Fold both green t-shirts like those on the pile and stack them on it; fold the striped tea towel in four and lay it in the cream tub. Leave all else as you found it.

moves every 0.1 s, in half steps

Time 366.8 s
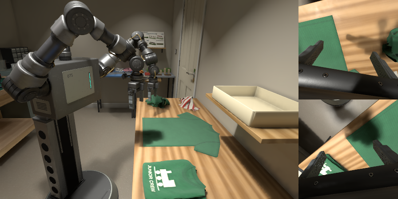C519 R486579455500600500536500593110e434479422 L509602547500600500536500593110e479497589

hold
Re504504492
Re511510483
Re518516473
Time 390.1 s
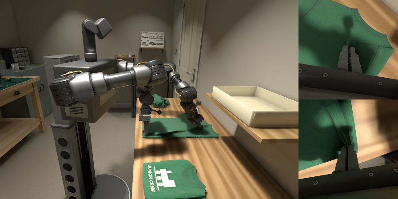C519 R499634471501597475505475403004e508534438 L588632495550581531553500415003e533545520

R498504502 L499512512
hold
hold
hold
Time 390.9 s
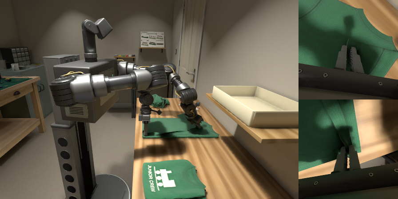C519 R498635472501597477505477403013e509537437 L587633497549581532555500416016e533546521

R499498510510500501511e505492484 L496498506500500500508
R497498510510500501500 L496498506
R500498508510500501508 L494498506500500500508
R498500508510500501500 L494500508
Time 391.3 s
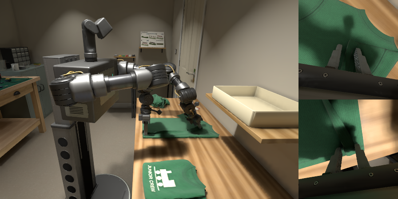C519 R498634474501599483505483402032e510536435 L587633498549581532555500416032e533546523

R499500510510500499508 L494498508498500500508e502488508
R499500510512500499500 L496498508e502488506
R499498510510500501500 L496498506
R498498506508500500500 L496500504
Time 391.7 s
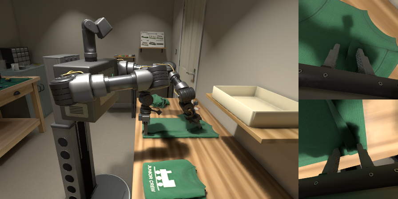C519 R498634475501599490505490401040e511536431 L586633499549581532555500416040e533544524

L498500502
R500500500
hold
hold
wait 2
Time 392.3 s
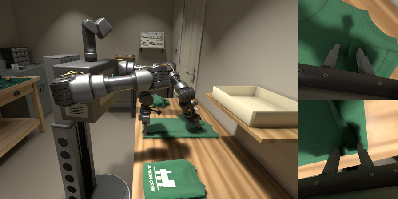C519 R498634476501600491505491401040e511536430 L585633499549581532555500416040e533544525

R500500508504500500500 L496500508
R499502518508500500500 L489500513
R499502522510500501500 L487500519
R499502524512500501500 L487500521
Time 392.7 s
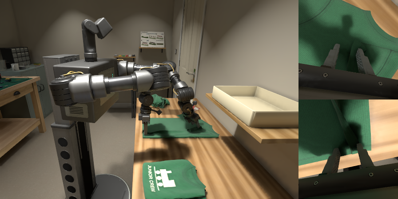C519 R498634478501600494505494400040e511537430 L584633501549581532555500416040e534544527

R499500522512500501500 L487500521502502498500
R497500522512500503500 L485500521e501488512
R497500522512500501500 L485500521e499480510
R499500522512500501500 L487498523e499476510
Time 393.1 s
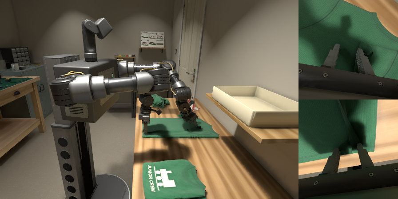C519 R498635482500600503505503400040e512539428 L581633505550580532554500416040e534542530

R499498524512498501500 L485498523
R499498524510498501500 L485498523
R499496526510500501500 L485494523
R499492526510500501500 L485490525
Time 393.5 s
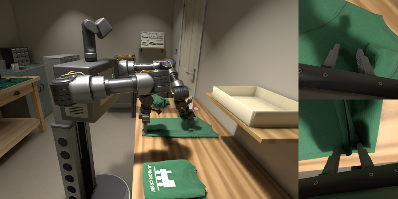C519 R498634486499600509506509401040e512540427 L579633509550581532554500416040e534539533

R497488522512500501500 L485486525
R497482516510500501500 L485482523500502500500
R499472510510500501500 L483470521500506500500
R500460508508500500500 L483458521500510500500e492450530
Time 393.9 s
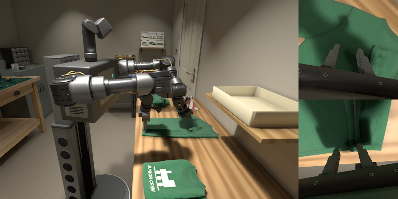C519 R497631490499599516506516401040e513540425 L576629514551581531553500415040e533536539

R500448506508500500500 L481444523500510500500e488434527
R498442506506500500500 L481438521500510502500e484430529
R500456502 L485454513
R500480502502500500500 L494480506
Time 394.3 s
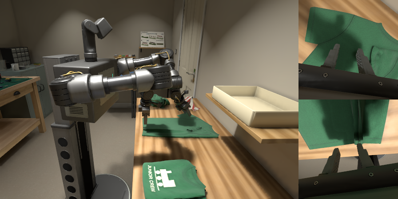C519 R497621491499598520506520402040e512534422 L572619518552581528547500412040e531524545

hold
hold
hold
R502512470492500500500
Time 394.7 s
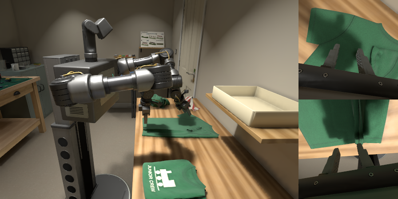C519 R497621491499598521506521402040e512533421 L572619518552581528547500412040e531524545

R503524442486500499500
R506532426482502499500
R508532432482502499500
R505530444482500499500
